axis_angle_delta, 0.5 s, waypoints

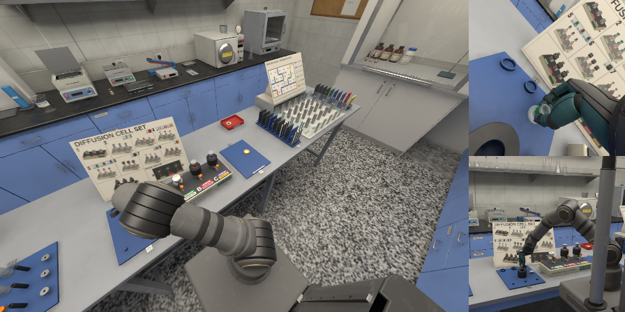R 533 239 39, 0 0 -100, 100 0 0, 15, tips 13 23 105, 18 50 106, 4 50 105. Base. Camera 3 111 697, 54 -42 -73, -61 -79 0

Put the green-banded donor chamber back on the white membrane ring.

position: -0.4 -1.5 6.2; rotation: -0.01 0.00 1.00 14.0; gripper: 0.1; thumb: 0.1 1.1 -0.3; index: 0.0 -0.8 -0.3; middle: 0.0 -0.2 -0.1
base: 0.0 0.0 0.0
